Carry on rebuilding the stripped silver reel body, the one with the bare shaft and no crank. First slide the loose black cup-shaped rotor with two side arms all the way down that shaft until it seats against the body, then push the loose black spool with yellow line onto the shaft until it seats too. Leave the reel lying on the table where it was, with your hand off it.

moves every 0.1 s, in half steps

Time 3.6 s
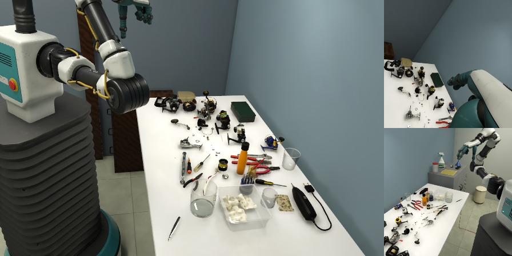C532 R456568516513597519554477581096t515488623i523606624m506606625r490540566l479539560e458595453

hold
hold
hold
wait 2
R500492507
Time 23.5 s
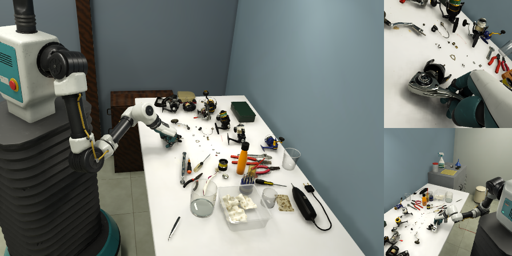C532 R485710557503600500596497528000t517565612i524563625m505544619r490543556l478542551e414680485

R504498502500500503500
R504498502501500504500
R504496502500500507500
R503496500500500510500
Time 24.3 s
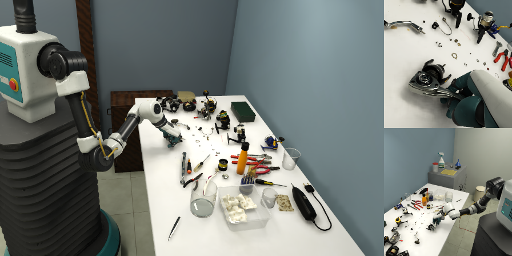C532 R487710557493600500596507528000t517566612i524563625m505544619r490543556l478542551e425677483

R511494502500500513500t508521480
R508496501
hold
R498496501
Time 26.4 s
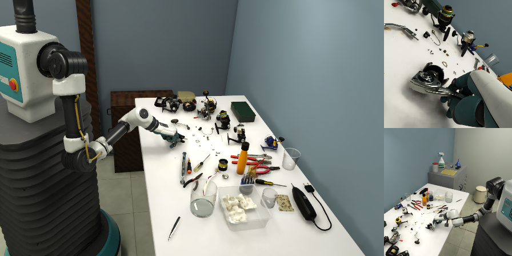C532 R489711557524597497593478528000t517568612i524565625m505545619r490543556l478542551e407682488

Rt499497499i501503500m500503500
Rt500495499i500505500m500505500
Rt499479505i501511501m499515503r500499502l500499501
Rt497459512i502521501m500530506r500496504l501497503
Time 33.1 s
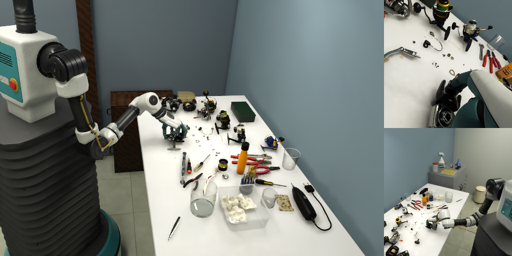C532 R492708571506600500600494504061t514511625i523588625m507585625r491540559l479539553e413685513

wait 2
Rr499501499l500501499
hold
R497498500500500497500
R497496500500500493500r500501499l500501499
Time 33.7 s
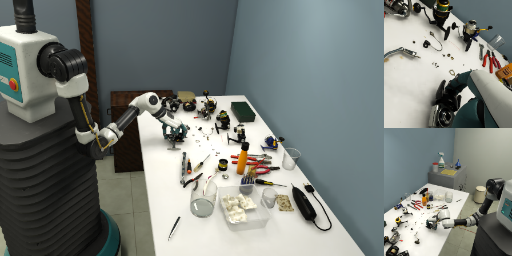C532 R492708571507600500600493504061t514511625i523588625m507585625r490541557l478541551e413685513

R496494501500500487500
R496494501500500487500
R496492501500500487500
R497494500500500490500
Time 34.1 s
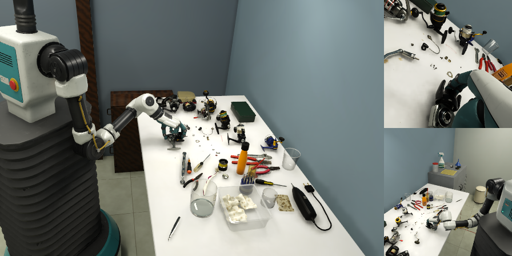C532 R491707571514599500599486504061t515511625i523587625m507585625r490542556l478542551e409685512

R497498500501500492500
R497498500
hold
hold
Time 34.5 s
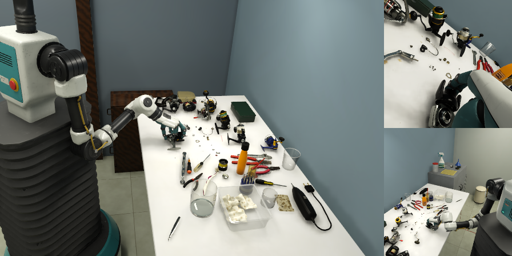C532 R491707571518598501598482504060t515511625i523587625m507585625r490542556l478542551e407686512

hold
Rt503529495i500484499m498486498r500501500
Rt501510499i500495500m499495499
Rt500499500i500501500m500501500r500499500
Rt500497500i500503500m500504500r500499500
Rt500496500i500504500m500506500
Rt501485499i500513500m500515500r500500503l500498504
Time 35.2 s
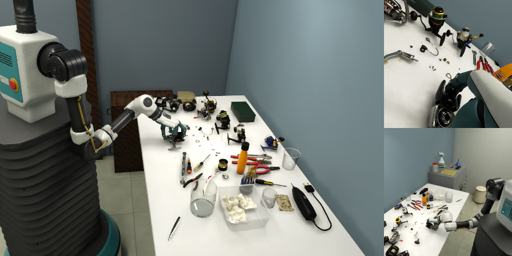C532 R491707571518598501598482504068t514507625i523591625m507588625r490542556l478542551e407686512

Rt501487499i500513499m500516499r500499503l500499503
Rt500492499i500510498m500514499r500499507l501498505
Rt500499500i500503499
Rt500501500l500500502
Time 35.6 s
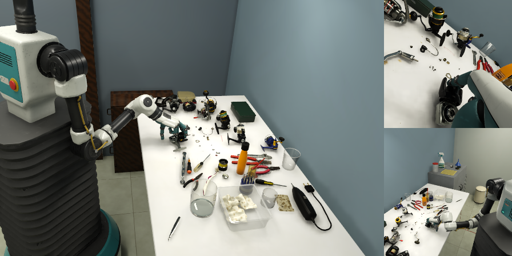C532 R491707571518598501598482504093t515495624i524605625m506601625r490540563l479539556e407686512

Ri500501500r500500502l500500502
Ri500499500r500500502
Ri500497501m500502500r500500502l500500502
Ri499497501m500501500l500500502
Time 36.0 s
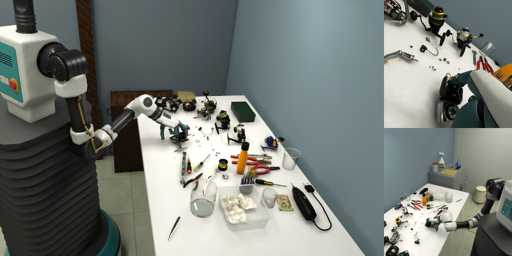C532 R491707571518598501598482504093t515496624i524606624m506604625r490540565l478540558e407686512

R497492500i499496501m499500500
R497464500m500499500
R502434496497498500500i500496501
R524420482488486494500i500497501m500499500
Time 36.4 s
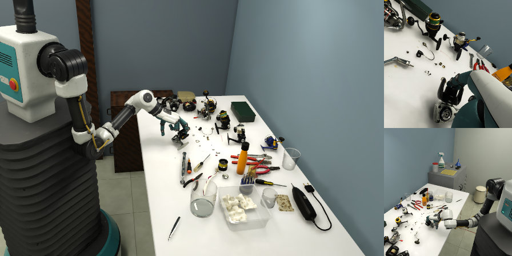C532 R491702571518598500598482504091t515496624i523602625m506602625r490540566l478539559e408686513

R547430460474474489500
R570450440462462486500m500498500
R580472430455454483500i500497500m500496501
R586486424451450481500i500496499m500496500
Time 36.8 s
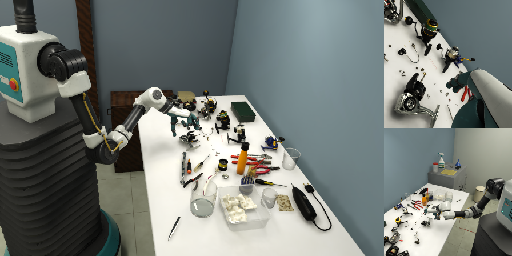C532 R507691558530593481590478537087t515496624i523598626m506599626r490540566l478539559e425681499

R586494424453450480500
R584498425453452480500
R586504424453450480500i500501500
R586510421453450480500
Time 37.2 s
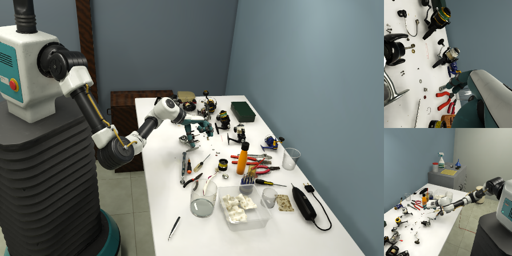C532 R525692542551579466569486571086t515496624i523597625m506597625r490540566l478539559e443663473

R583516424454452482500
R566514438464462485500
R548512457473472487500
R526506478485484494500
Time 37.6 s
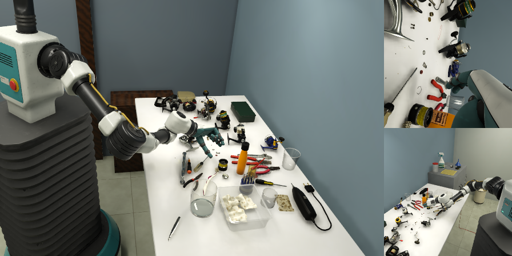C532 R537694531565566463551498586086t515496624i523597625m506597625r490540566l478539559e454640461

R510500493
hold
R498496501500500500500
hold
R492492509505504504500t500514500i500487500m500488500
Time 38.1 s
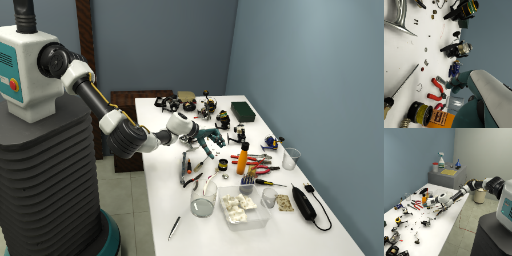C532 R538695530567565463548500588086t515496624i523597625m506597625r490540566l478539559e455638461

R478482521514514512500
R466474538524524522500t500513500i500488500m500488500
R454474549533532531500t500512500i500488500m500488500
R449480555538536534500t500512500i500488500m500488500
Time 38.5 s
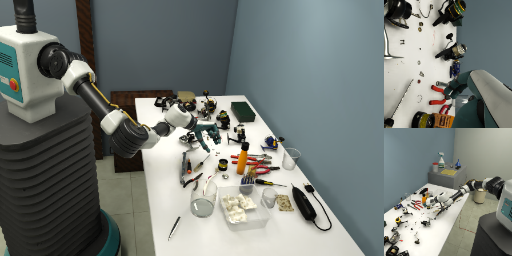C532 R532692536553578465560495580054t515512624i523581625m506582625r490540566l478539559e456639463

R448484554538536534500t500502500i500497500m500496500
R449494553538534534500t500509499i500496499m500496499r500500499l501500499
R449500553538534534500t500502500i500497500m500496500r500500501l501500500
R448510554539536536500t500503500
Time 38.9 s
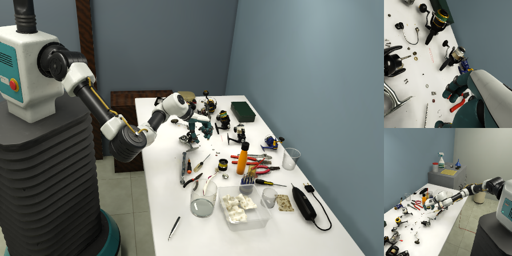C532 R523691545529593477577492563039t515521624i523574625m506575625r490540565l479539559e454650469

R449518553538536534500t500505500i500497500m500497500r499500500
R455524546533532531500t501519495i499491498m500492497r500500497l500500498
R463524537528526524500t500503500i500498500m500498500r500500499l500499500
R475516523518518517500t500494501i501502501m500502501r500500501
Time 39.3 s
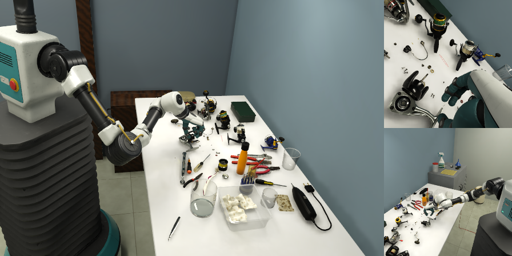C532 R512696557502600499591498541019t516533622i523566624m506567623r490540564l479539558e449660477

R487508510509508508500i501505501
Rl500500501
hold
hold
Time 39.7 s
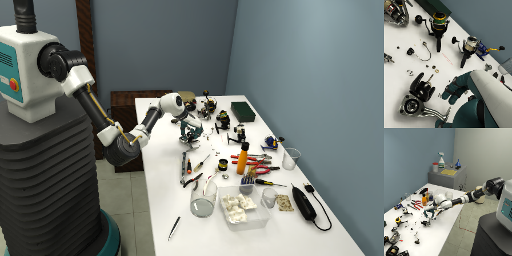C532 R510697558498600503593500537034t515522624i524571625m506571625r490540566l479539560e448662478

R500522503
R502546503499500498500
R501556504
R501546502
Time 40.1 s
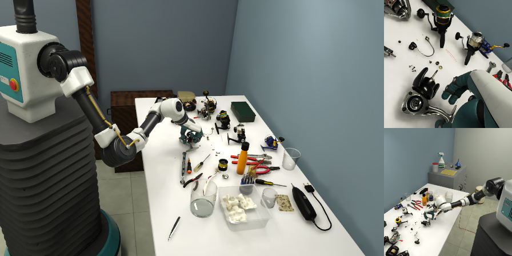C532 R511705559499600503593500537034t515522624i524571625m506571625r490540566l479539560e443667481

R498534501
R497526500
R497512500
hold
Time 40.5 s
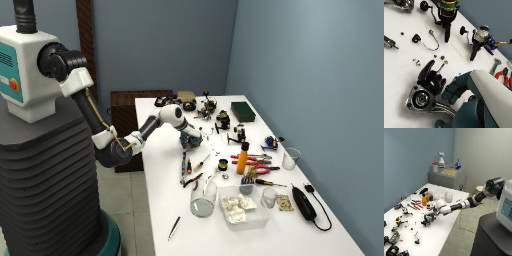C532 R511710559499600503593500537034t515522624i524571625m506571625r490540566l479539560e440670483

hold
Rt500505500i500496500m500496500
hold
Ri500496500m500496500
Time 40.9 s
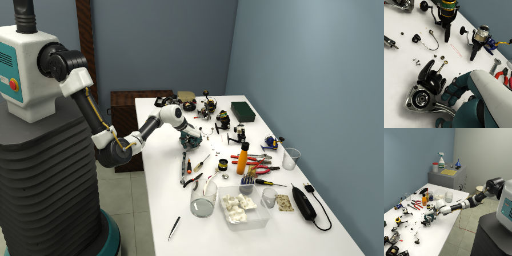C532 R511710559499600503593500537027t515526624i524568625m506568625r490540566l479539560e440670483

Rt500504500i500496500m500496500
Ri500496500m500496500
Rt500504500i500495500m500496500
Rt500504500i500495500m500496500
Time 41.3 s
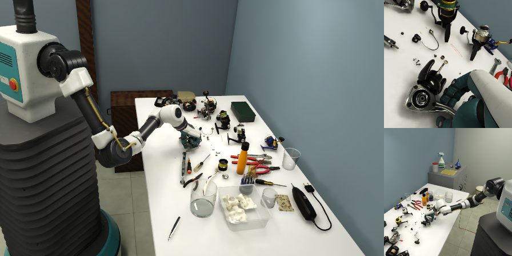C532 R511710558499600503593500537020t515528624i524564625m506564625r490540566l479539560e440670483

Rt500504500i500495500m500496500
Rt499504500i500495500m500496500
Rt499505500i500495500m500496500
Rt499505500i500495500m500495500
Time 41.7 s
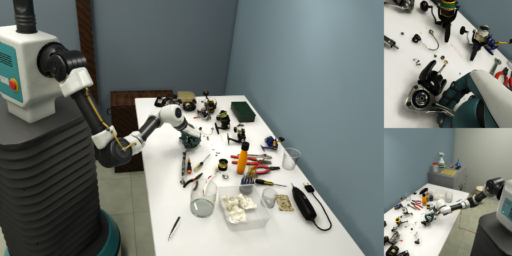C532 R511710559499600503593500537011t515532625i524557626m506559625r490540566l479539560e440670483

Rt500501500m500495500
Rt500508498i499496499m500498499
Rt502523491i497490495m500492495r500500497l500501498
Rt504536484i496485493m499487492l501500497
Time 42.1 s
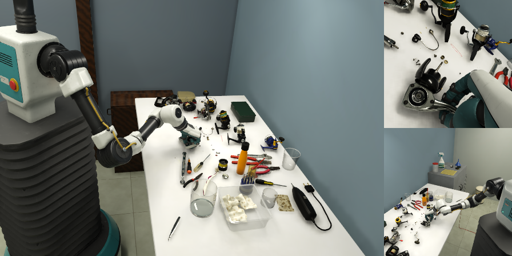C532 R511711558499600503593500537000t515539623i523553625m506555624r490540566l479539559e440670483

Ri497487493m499488493r500500497l501500497
Rt503515493i499491496m500494497r500500497l501501497
Rt502506498i500494498m500498500r500500497l501501497
Rr500500497
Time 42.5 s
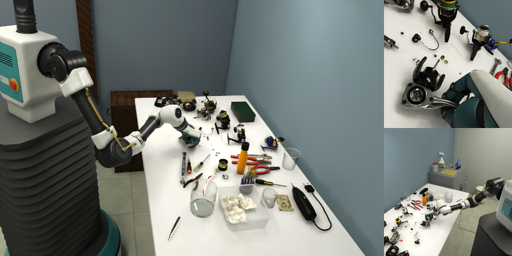C532 R511711558499600503593500537000t516546621i524552624m506552623r490540561l479540555e440670483

Rt501507497i498493498m500497499r500500497l500500498
Rt501508497m500496499l500500498
R496496501r500501497l500500498
R486492501500506500500l500501498
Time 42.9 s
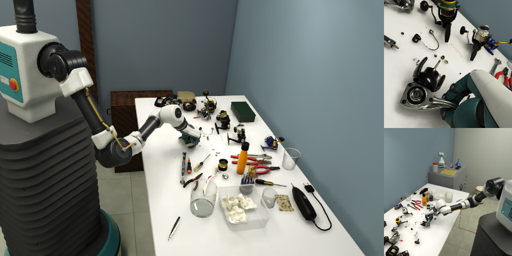C532 R510711559499600503593500537000t515545622i523552625m506551623r490541558l479540552e440670483

R474490499500514500500t501510496i498493497m500496498
R463490500500520500500r500501499
R453494500500524500500l500501499
R447496502500526500500r499501499
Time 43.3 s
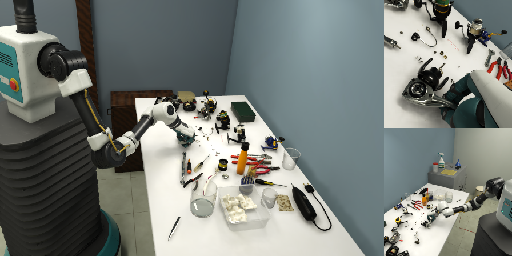C532 R503709558499600503597500524000t515545622i523552625m506551623r490542557l478541551e434674485

R447498502500528500500t502513494i498491496m499495497r499501499
R447498502500528500500t502517492i498489495m499493496r499502499
R450498503500526500500t503520490i497487494m499491495
R455500503497522500500t503517492i497488495m500493496r500501500
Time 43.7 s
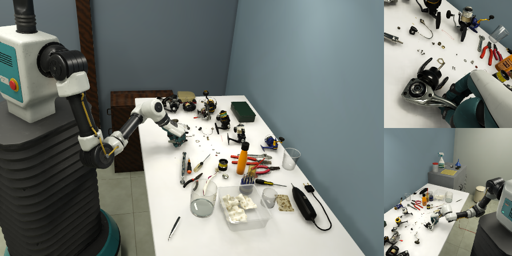C532 R493710559500600504600500505000t515546621i522552624m505550623r490543556l478542551e422681492

R465504503497518500500t503520490i497486494m500491495
R480504503500510500500t503517492i498487494m500493496
R491502502500504500500i498487495
Rt501510496i498491497m499496499r500500499
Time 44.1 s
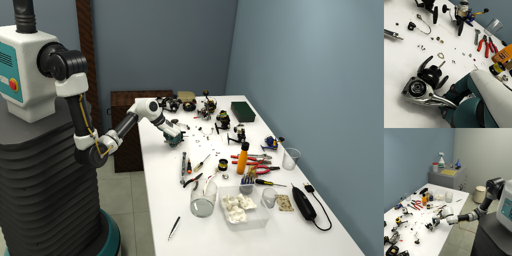C532 R490711559501600503600499499000t516546621i524551625m506550623r490543556l478542551e416683497

Rt501508497i498492497m500497499
Rt501509497
Rt501505498i499496498m500498499
Rt500501499i501500500m500500499r500500501
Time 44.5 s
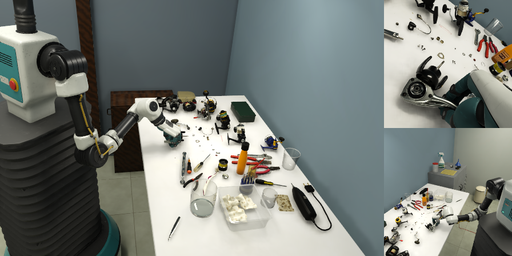C532 R490711559500600503600500499000t516544622i523552625m506550623r490543555l478542550e416683497

Rt500499500i501502500m500502500
Rt500497500i500504500m500504500
Rt500489501i501511501m500511501r500499502l500499501
Rt499475502i501521500m500520501r500497503l500499503
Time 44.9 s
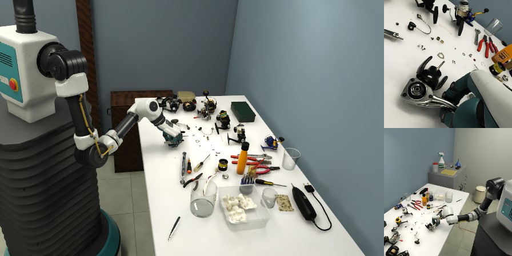C532 R490710559500600503600500499006t516537623i524558625m506558624r490542557l478541551e416683497

Rt499464502i501533500m500531502r500499503l501498506
Rt500465501i499542497m500532501r500499506
Rt500478500i497536495m500525500l500499502
Rt500488500i498513499m500518500r500499504l500500502
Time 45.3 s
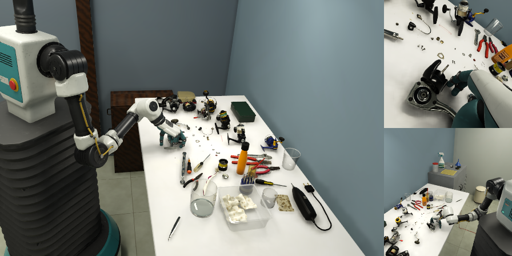C532 R490710559501600503600499499084t515500625i523605623m506593625r490541563l478539556e416683497

Ri500497502m500512500r500500502
Rt500498500i501491503r500500502
Rm500504499l500500502
Rm500501499
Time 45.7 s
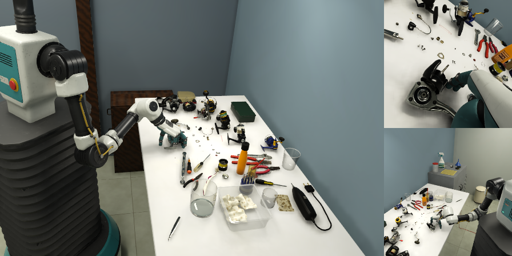C532 R490711559501600503600499499088t515497625i524597625m506603625r490540565l478539559e416683497

Rm500498500r500500501
Rm500495501l501500501
Rm500498501
Rt500505501i500497501m500496501r500500499l501500499
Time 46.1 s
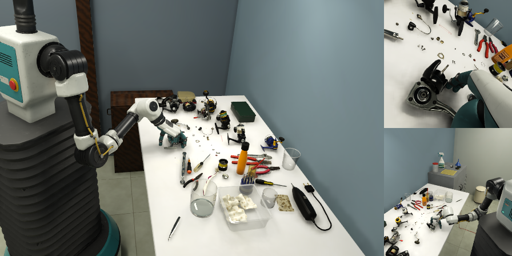C532 R490710559501600503600499499087t515497625i524597625m506600625r490540566l479539560e416683497

Rt500510501i500495501m500495501r500500497l500500497
Rt500510501i500495500m500494500l500500497
R497486500t500507500i500496500r500500497l501500497
R497466500t500502500i500499500r500500497
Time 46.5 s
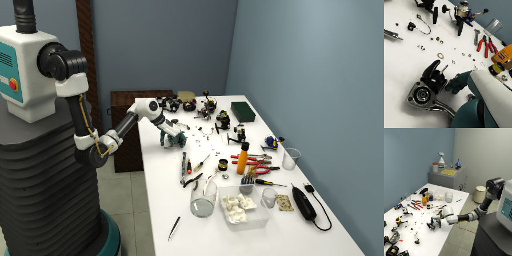C532 R489709559500600503600500499070t515507626i524591626m506594625r490540563l479539556e416683497

R508432497t500490499i500506500m500502500r500500502l500500502
R522402489499498498500i500506499r500500502l500500504
R547400475487484492500
R570430460467460482500r500500502
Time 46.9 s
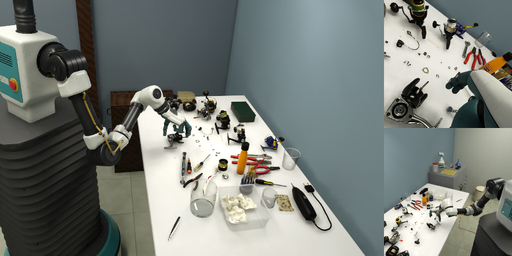C532 R494694557503600500600497502084t515498625i524596625m506596625r490540564l479539559e428679494

R586464451453442473500
R587484450447434469500
R587492450446434468500
R594502445445432466500
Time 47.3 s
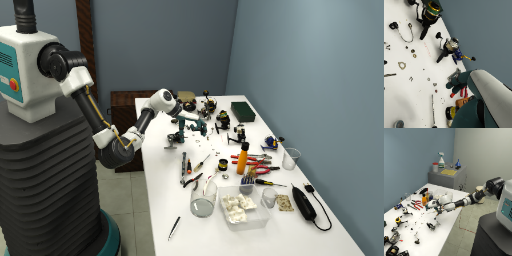C532 R515689544531590470585488551085t515497625i524597625m506597625r490540566l479539560e443665477

R596512441448434467500
R597522440449436468500
R585526447457446472500
R566524458467458479500
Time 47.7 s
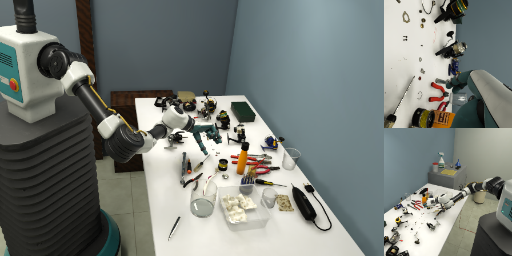C532 R535693532562569462555497583085t515497625i524597625m506597625r490540566l479539560e453644463

R540516473480472487500
hold
R503498498
R498496501500500500500
hold
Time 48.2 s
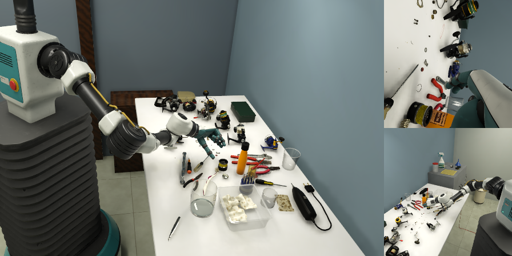C532 R538695530568564463548500588085t515497625i524597625m506597625r490540566l479539560e455639461

hold
R507514492500502500500t500505500i500493500m500494500
R514528485t500511500i500487500m500488500
R518538481i500487500m500488500
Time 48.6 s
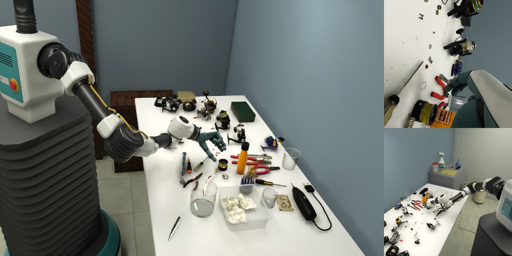C532 R540698528567564463548500588068t515504625i524587625m506588625r490540566l479539560e453643462

R520536483t500509500i500494500m500495500
R518534487t500503500i500497500m500496500
R516528491t500503500
R514518495t500499500m500499500
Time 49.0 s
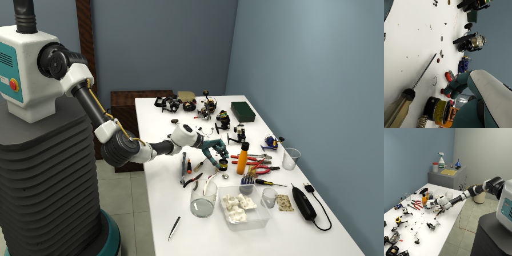C532 R544705525567564463548500588058t515510625i524583625m506583625r490540566l479539560e449651465

R511510494t500508499i500495500m500496499r500500499l500500499
Rt500502500i500498500m500498500r499500500
Rt500509499i500496500m500495499r500500498l500500498
Rt500497500i500503500m500502500r500500501l500500501
R498496501t500497500
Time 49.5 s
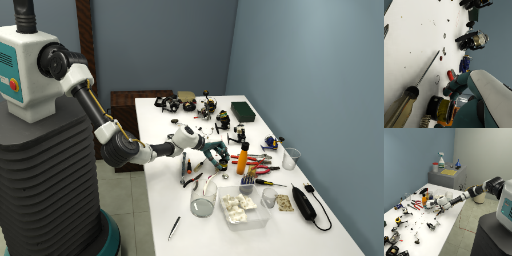C532 R545707524567564463548500588048t515516624i524579625m506579625r490540565l479539559e449652466

Ri500503500
Rt500512500i500488500m500489500
Ri500488500
Rt500512500i500488500m500488500
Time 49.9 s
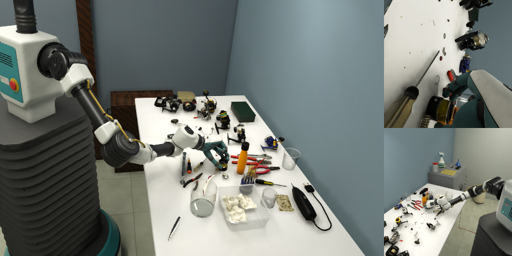C532 R545707524567564463548500588037t515521625i524573625m506573625r490540566l479539560e449652466

Rt500502500i500499500m500499500l500500499
Rt501509498i499496499m500499499r500500498l500500498
Rt502518495i499493498m500495498r500500497l501500497
Rt502520494i499490497m500492497r500500497
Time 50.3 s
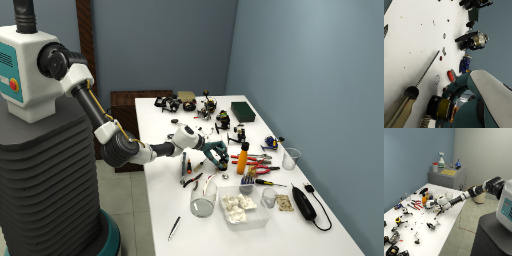C532 R545707524567564463548500588033t515524624i524572625m506571625r490540565l479539558e449652466

Rt502520494i499487497m500489497r500500497l501501497
Rt502519495i499486497r500500497
Rr500500497l500500498
Rm499491498r500500497l500500498
